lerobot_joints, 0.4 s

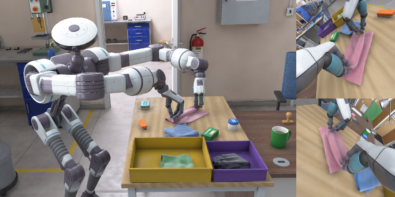R joints 137 6 -100 103 69 -63 66, 626 287 52, -7 -5 -100, 77 64 -9, 0, tips 21 50 153, 31 64 155, 6 63 154. L joints 127 85 -91 103 108 -63 -36, 654 497 50, -6 7 -100, -65 76 9, 0, tips 23 -41 155, 31 -62 155, 5 -62 153. Torso joints 277. Base. Camera 1523 -931 757, -62 69 -37, 75 66 -3
{"right_j1.pos": 136.7, "right_j2.pos": 6.0, "right_j3.pos": -100.3, "right_j4.pos": 103.1, "right_j5.pos": 69.0, "right_j6.pos": -62.7, "right_j7.pos": 65.7, "right_grip.pos": 0, "right_thumb_x.pos": 21.0, "right_thumb_y.pos": 49.7, "right_thumb_z.pos": 153.3, "right_index_x.pos": 31.5, "right_index_y.pos": 64.3, "right_index_z.pos": 154.5, "right_middle_x.pos": 5.9, "right_middle_y.pos": 63.2, "right_middle_z.pos": 154.2, "left_j1.pos": 127.4, "left_j2.pos": 84.9, "left_j3.pos": -91.3, "left_j4.pos": 102.8, "left_j5.pos": 108.1, "left_j6.pos": -63.1, "left_j7.pos": -36.0, "left_grip.pos": 0, "left_thumb_x.pos": 23.0, "left_thumb_y.pos": -41.1, "left_thumb_z.pos": 154.5, "left_index_x.pos": 31.0, "left_index_y.pos": -61.9, "left_index_z.pos": 154.7, "left_middle_x.pos": 5.1, "left_middle_y.pos": -61.7, "left_middle_z.pos": 153.0, "t1.pos": 276.6, "forward.pos": 0.0, "left.pos": 0.0, "turn_left.pos": 0.0}

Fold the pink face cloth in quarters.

{"right_j1.pos": 136.0, "right_j2.pos": 5.6, "right_j3.pos": -100.5, "right_j4.pos": 102.2, "right_j5.pos": 69.9, "right_j6.pos": -63.0, "right_j7.pos": 64.7, "right_grip.pos": 0, "right_thumb_x.pos": 25.2, "right_thumb_y.pos": 78.6, "right_thumb_z.pos": 140.7, "right_index_x.pos": 28.8, "right_index_y.pos": 46.1, "right_index_z.pos": 146.0, "right_middle_x.pos": 6.7, "right_middle_y.pos": 53.8, "right_middle_z.pos": 149.2, "left_j1.pos": 126.8, "left_j2.pos": 83.4, "left_j3.pos": -91.5, "left_j4.pos": 101.8, "left_j5.pos": 106.8, "left_j6.pos": -63.2, "left_j7.pos": -35.4, "left_grip.pos": 0, "left_thumb_x.pos": 25.2, "left_thumb_y.pos": -74.6, "left_thumb_z.pos": 142.1, "left_index_x.pos": 28.7, "left_index_y.pos": -42.1, "left_index_z.pos": 145.9, "left_middle_x.pos": 6.4, "left_middle_y.pos": -55.2, "left_middle_z.pos": 149.6, "t1.pos": 276.6, "forward.pos": 0.0, "left.pos": -0.1, "turn_left.pos": 0.0}
